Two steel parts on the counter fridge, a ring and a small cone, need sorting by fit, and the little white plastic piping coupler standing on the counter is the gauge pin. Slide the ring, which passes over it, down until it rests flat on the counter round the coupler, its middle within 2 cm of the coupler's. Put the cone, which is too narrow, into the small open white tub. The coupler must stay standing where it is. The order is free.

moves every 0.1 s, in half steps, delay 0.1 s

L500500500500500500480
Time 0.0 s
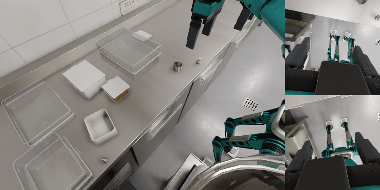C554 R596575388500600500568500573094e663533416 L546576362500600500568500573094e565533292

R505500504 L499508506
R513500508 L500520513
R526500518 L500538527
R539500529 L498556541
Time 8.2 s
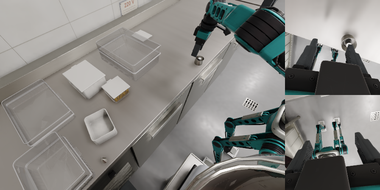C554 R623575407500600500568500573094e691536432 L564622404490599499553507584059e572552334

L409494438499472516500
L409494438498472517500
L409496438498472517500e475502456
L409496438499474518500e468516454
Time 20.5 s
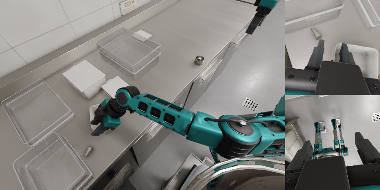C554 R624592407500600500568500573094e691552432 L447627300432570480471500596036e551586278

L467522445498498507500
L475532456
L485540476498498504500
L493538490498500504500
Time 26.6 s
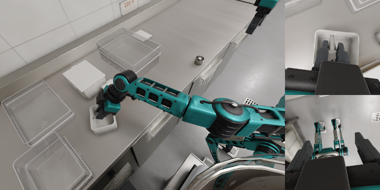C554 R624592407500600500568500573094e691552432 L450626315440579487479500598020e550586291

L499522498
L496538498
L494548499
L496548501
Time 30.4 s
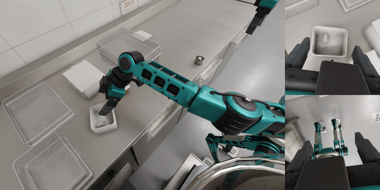C554 R624592407500600500568500573094e691552432 L456612321440579487479500598094e552578291

hold
hold
hold
hold
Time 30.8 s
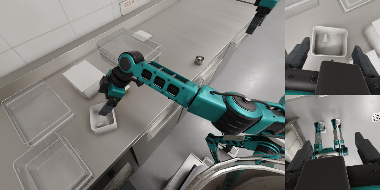C554 R624592407500600500568500573094e691552432 L456612321440579487479500598094e552578291

done
